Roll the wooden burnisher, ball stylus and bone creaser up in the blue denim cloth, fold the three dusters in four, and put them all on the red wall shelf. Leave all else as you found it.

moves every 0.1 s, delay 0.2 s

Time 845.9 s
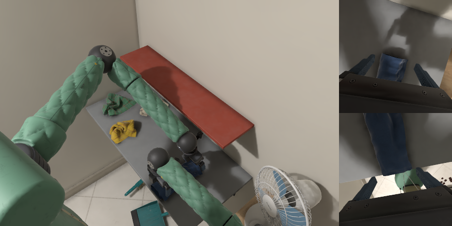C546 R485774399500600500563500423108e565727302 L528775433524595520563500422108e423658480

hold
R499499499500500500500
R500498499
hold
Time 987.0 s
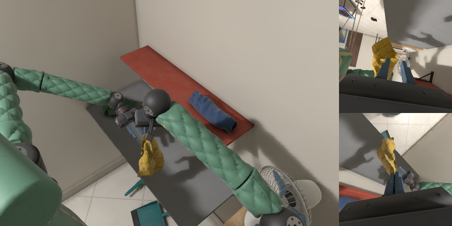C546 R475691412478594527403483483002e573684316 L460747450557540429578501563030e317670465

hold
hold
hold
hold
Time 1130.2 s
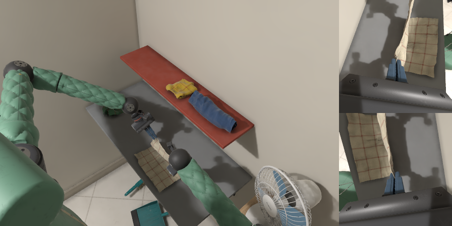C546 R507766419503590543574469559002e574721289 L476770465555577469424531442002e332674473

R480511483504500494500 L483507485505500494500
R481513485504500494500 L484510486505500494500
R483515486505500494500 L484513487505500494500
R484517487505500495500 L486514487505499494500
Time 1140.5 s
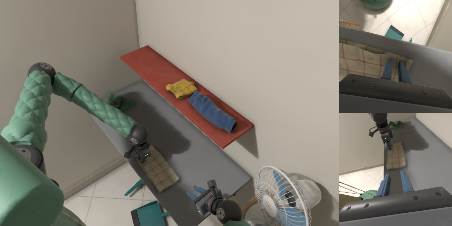C546 R519753383447553566578500563028e582711226 L459790444498600502437497578016e353680480

L498499502500500500506
L498499502
L497499502500500500506
L497499502
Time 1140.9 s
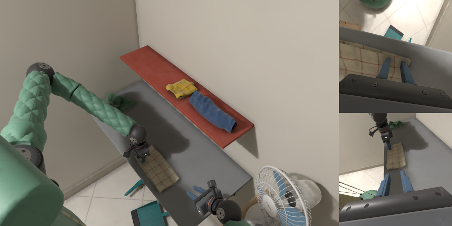C546 R519753383447553566578500563028e582711226 L458790445498600502437497578028e352680480

L497498502500500500506
L498498502
L498499502501500500506
L498499502
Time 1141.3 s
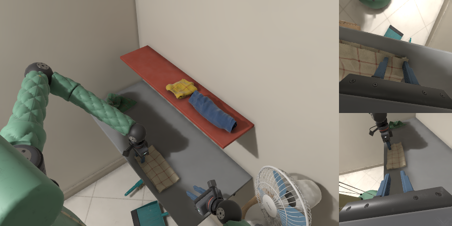C546 R519753383447553566578500563028e582711226 L457790446498600502437497578040e350680479

L497498501
hold
L499499500
L500499499
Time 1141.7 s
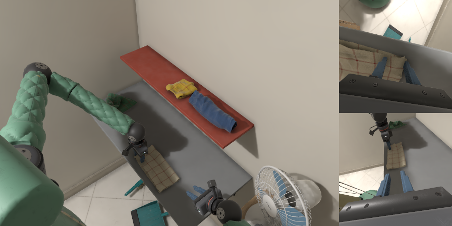C546 R519753383447553566578500563028e582711226 L456790447498600503437497578046e349679479

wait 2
L500497499
L500495499
L502491497
L505487494500500500494
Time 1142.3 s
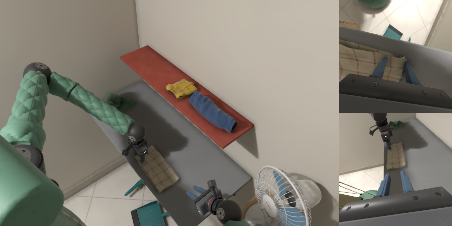C546 R519753383447553566578500563028e582711226 L456789448498600503437497578046e349679479

L512484487500500500496
L520483480500500500493
L526485474e538502508
L530488471e545504508
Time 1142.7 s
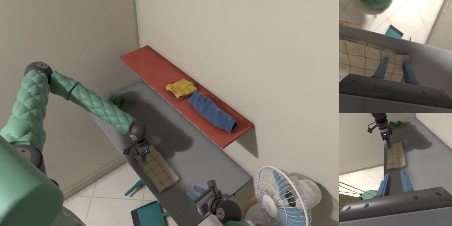C546 R519753383447553566578500563028e582711225 L460785444498600503437497578040e350679479

L531493469e549506507
L531497467e550508506
L531498467500500500497
L530499467
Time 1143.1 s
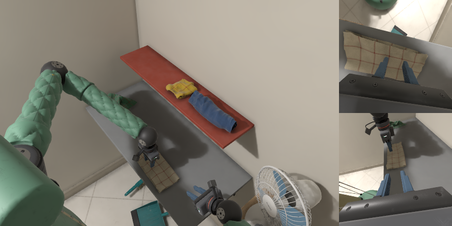C546 R519754383447553566578500563028e582711226 L472781433498600503437496578039e366680483

L530500467
L529501469e549510498
L526502473e545507497
L522504477
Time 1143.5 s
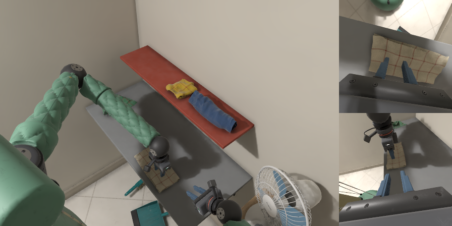C546 R519753383447553566578500563028e582711226 L486782420498600503437496578036e386684484

L516507481
L510509487
L506510493
L502510496
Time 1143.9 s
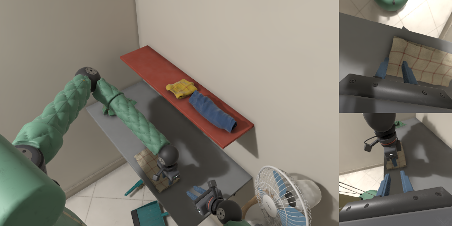C546 R519753383447553566578500563028e582711226 L494784411498600503437496578036e401688482

L500507498
L500503499
hold
hold
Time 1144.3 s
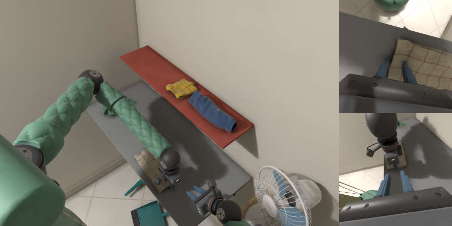C546 R519753383447553566578500563028e582711226 L496788410498600503437496578036e404691482

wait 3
L499499500
hold
L499499500
hold
hold
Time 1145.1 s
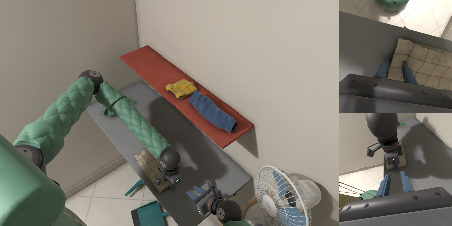C546 R519753383447553566578500563028e582711226 L496788410498600503437496578036e404691482

L499499499
L499501499
L499502499
L500503499
L500503499
L499503499
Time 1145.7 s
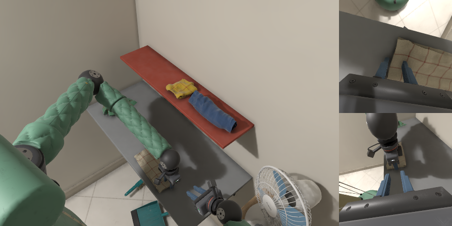C546 R519753383447553566578500563028e582711226 L496789410498600503437496578036e404691481

L499503499
hold
L499499499
hold
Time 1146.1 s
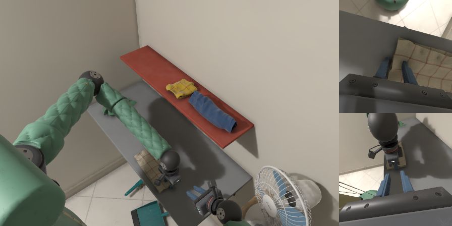C546 R519753383447553566578500563028e582711226 L496791410498600503437496578036e404692481

hold
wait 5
L499500499
L499501500500500500495
L498501500
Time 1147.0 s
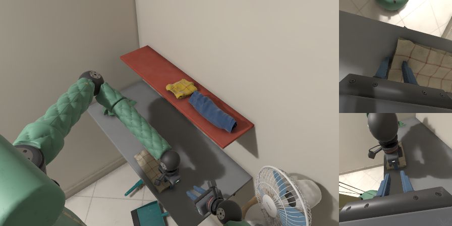C546 R519753383447553566578500563028e582711226 L496790410498600503437496578036e404692481

L498501500500500500497
L498501500
L498501501500500501495
L498502501
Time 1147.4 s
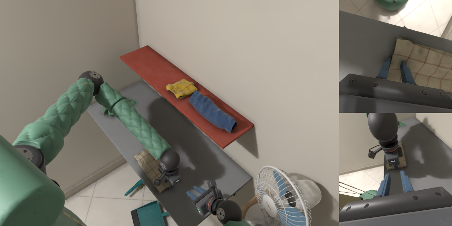C546 R519753383447553566578500563028e582711226 L495791410498600503437496578028e404692481

L498502501501500500497
L498501501501500500500
L498501501500500501497
L497501501500500501500
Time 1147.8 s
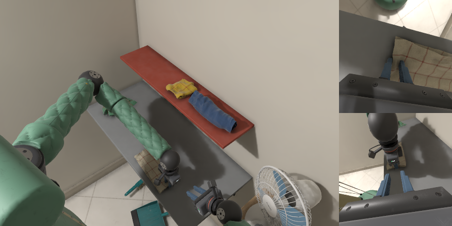C546 R519753383447553566578500563028e582711226 L495791411497600504437495578020e404692481

L497502501501500500496
L497501501
L498501501500500501497
L498502501500500501500
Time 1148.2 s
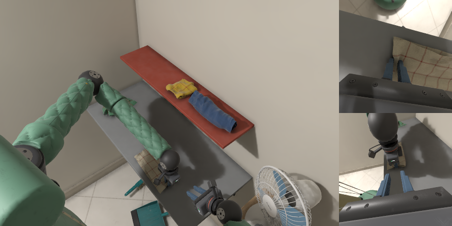C546 R519753383447553566578500563028e582711226 L494790411496600505437494578013e404692481

L498502501501500500497
L497501501501500500500
L497501501501500501497
L498501502
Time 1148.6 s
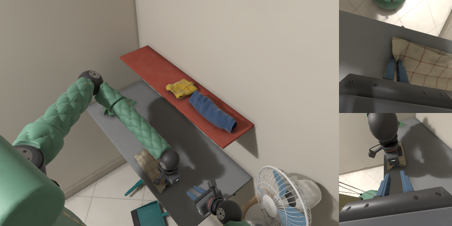C546 R519753383447553566578500563028e582711226 L494790412496600505437493578008e403692481

L498502501
L497502501
L497501501
hold
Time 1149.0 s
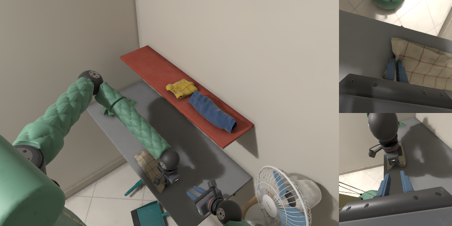C546 R519753383447553566578500563028e582711226 L494790413495600506437492578007e403691482

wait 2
L499500500
L498498500
L498493501
L497487502
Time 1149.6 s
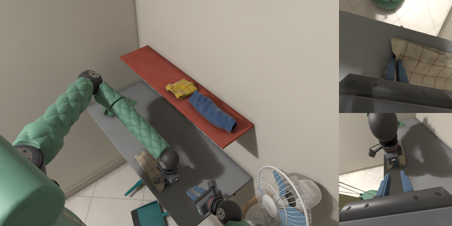C546 R519753383447553566578500563028e582711226 L493790413495600506437492578007e403691482

L496482504499500499500
L495481506498500498500
L494479509498500498500
L492479510497500498500
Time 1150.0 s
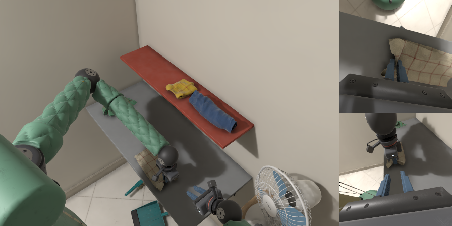C546 R519753383447553566578500563028e582711226 L492785415496600505437494578007e400689482

L491481511496500497500
L490482512495500496500e473489502
L490483513494500495500
L490485514494500495500
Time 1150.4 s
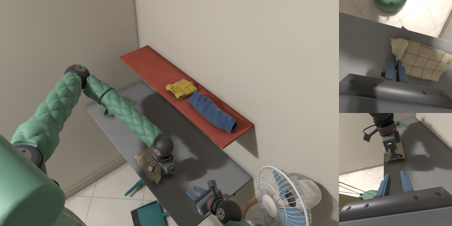C546 R519753383447553566578500563028e582711226 L489778419500600500437500578007e389685484

L488488515493500495500
L487489515493500495500
L488491515493500494500
L488493516493500494500
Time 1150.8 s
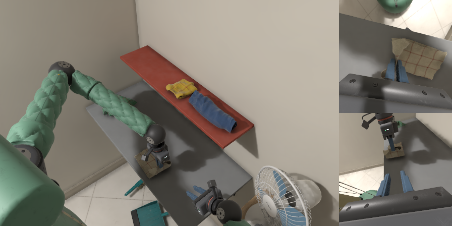C546 R519753383447553566578500563028e582711226 L484772426507599491438512577007e374681484

L487496517492500494500
L487499517492500494500
L487501517492500494500
L488503515493500494500
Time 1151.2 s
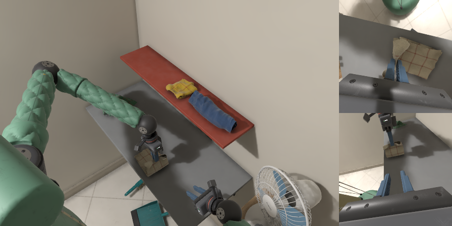C546 R519753383447553566578500563028e582711226 L479770433516597480440526575007e358679481

L488505516492500494500
L488507515492499494500
L488509514493499494500
L488510514493500494500
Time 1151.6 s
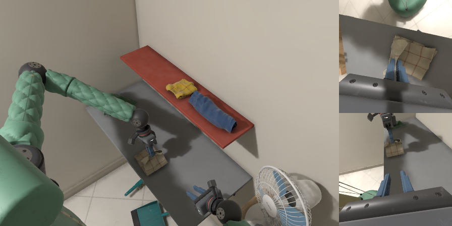C546 R519753383447553566578500563028e582711226 L474772440524592469442539572007e345678478

L489511513493500494500
L491512512493500494500
L492512509494500495500
L493511508494500496500
